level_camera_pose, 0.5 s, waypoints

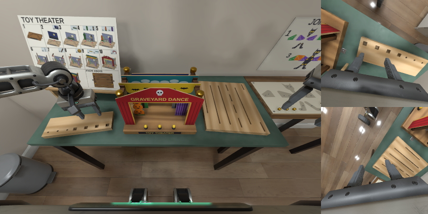R 366 246 174, 0 100 -1, -70 1 71, 60. L -303 424 290, 0 100 0, -97 0 -25, 59. Base. Head 0 52. Camera 529, 0 79 61, 100 0 0
R591562294500600499430501571060 L424606322500600500403500475059 B500500500 E500500

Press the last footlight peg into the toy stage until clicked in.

L424606323500600500403500475059
